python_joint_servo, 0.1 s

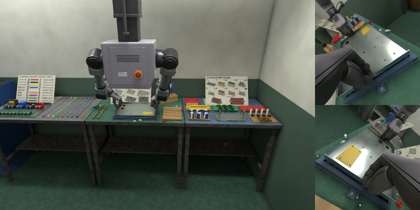R joints 26 -9 68 27 -92 -85, 514 -98 842, 0 -3 -100, -1 100 -3, 0, tips 15 41 123, 21 52 125, 5 52 125, -11 52 122, -28 49 110. L joints 27 10 66 44 -96 -91, 513 259 842, -1 3 -100, 1 100 3, 0, tips 14 -41 123, 21 -52 125, 5 -52 125, -11 -52 122, -28 -49 110. Torso joints 552. Base. Camera -1154 -229 1599, 91 6 -40, 6 -100 -1
right.servo_j([0.452, -0.162, 1.194, 0.465, -1.603, -1.484])
right.gripper.move(0.000)
right.move_thumb(0.015, 0.041, 0.123)
right.move_index(0.021, 0.052, 0.125)
right.move_middle(0.005, 0.052, 0.125)
right.move_ring(-0.011, 0.052, 0.122)
right.move_little(-0.028, 0.049, 0.110)
left.servo_j([0.478, 0.166, 1.151, 0.762, -1.671, -1.591])
left.gripper.move(0.000)
left.move_thumb(0.014, -0.041, 0.123)
left.move_index(0.021, -0.052, 0.125)
left.move_middle(0.005, -0.052, 0.125)
left.move_ring(-0.011, -0.052, 0.122)
left.move_little(-0.028, -0.049, 0.110)
torso.move(0.552)
base.move(0.000, 0.000, 0.000)

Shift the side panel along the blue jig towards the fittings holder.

right.servo_j([0.451, -0.165, 1.228, 0.461, -1.631, -1.464])
right.move_thumb(0.021, 0.078, 0.101)
right.move_index(0.019, 0.031, 0.113)
right.move_middle(0.005, 0.040, 0.118)
right.move_ring(-0.010, 0.046, 0.119)
right.move_little(-0.028, 0.050, 0.109)
left.servo_j([0.476, 0.169, 1.188, 0.767, -1.693, -1.567])
left.move_thumb(0.022, -0.079, 0.100)
left.move_index(0.019, -0.028, 0.112)
left.move_middle(0.005, -0.040, 0.118)
left.move_ring(-0.010, -0.043, 0.118)
left.move_little(-0.029, -0.048, 0.110)
